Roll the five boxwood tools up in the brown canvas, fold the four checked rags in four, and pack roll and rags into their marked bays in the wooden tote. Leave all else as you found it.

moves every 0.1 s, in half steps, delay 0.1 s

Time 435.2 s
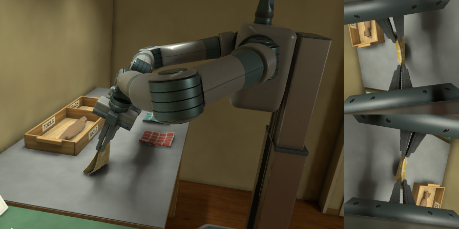C520 R456624516465593491407466509008e484563607 L453624491467593516594534491004e509544405

R473428571500504500500 L471426571499504501500
R479436585500506500500 L477434585500504500500
R487446595 L483444597500506500500
R490454601500506500500 L487454601500506500500
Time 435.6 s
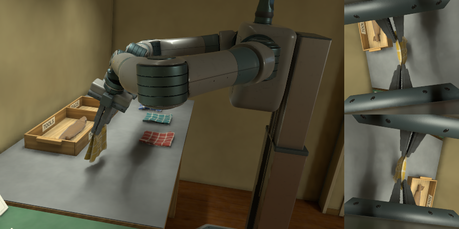C520 R450611525465593492407466511008e483556615 L447611500468593516593534489004e500540411

R495464601e508476590 L491464602
R498474600 L495474601e431488581
R500484599 L498484600e434490584
R501490598 L502490599
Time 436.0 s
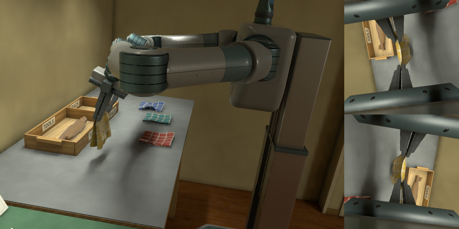C520 R449606538465593492407466513008e484553629 L445606513468593517593534487004e490537422

R502496599 L502496599
R504498598 L504498598
R505498599 L504498598
R505498599 L505498599
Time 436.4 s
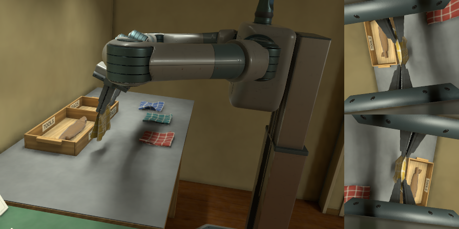C520 R448604555465593492407466514008e487552642 L445604530468593517593534487004e481536435

R505498599 L505496599
R505498596 L505498599
R504498589 L505498590e464498590
R503498578 L505498579
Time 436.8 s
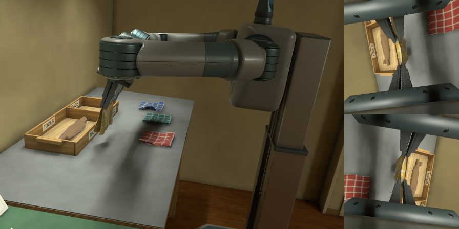C520 R449604569465593492407466514008e493552656 L445604544468593517593534487004e474537449

R504498554 L504498554
hold
R503498511 L502498510
L501498501
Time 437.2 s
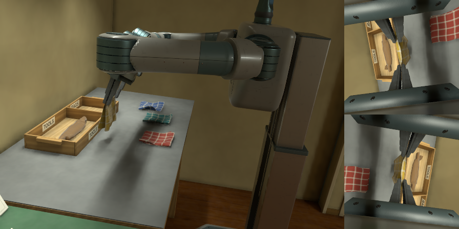C520 R449604579465593492407466514008e498552664 L446604554468593516593534487004e470536458

hold
hold
hold
hold
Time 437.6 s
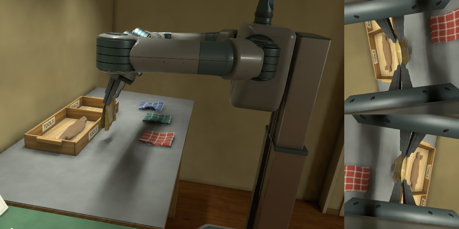C520 R449604579465593493407466514008e498552665 L446604555468593517593534487004e470536459

hold
hold
hold
hold
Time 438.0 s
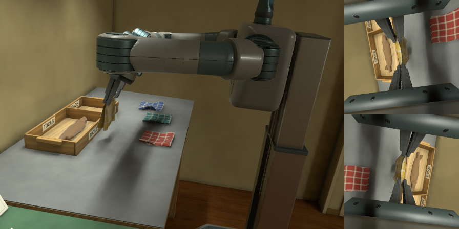C520 R449604580465593493407466514008e498552665 L446604555468593517593534487004e470536459

hold
hold
hold
hold
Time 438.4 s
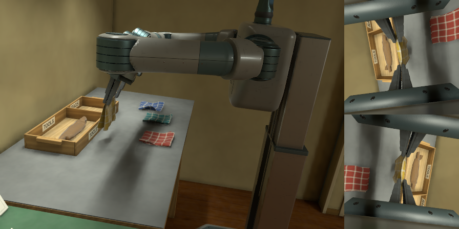C520 R449604580465593493407466514008e498552665 L446604555468593517593534487004e470536459

hold
B500496500
B500486500
B500472500
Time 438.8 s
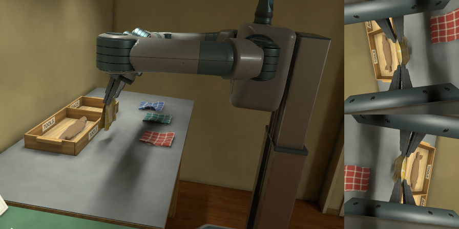C520 R449604580465593493407466514008e498552665 L446604555468593517593534487004e470536459

B500459500
B500448500
B500440500
B500434500
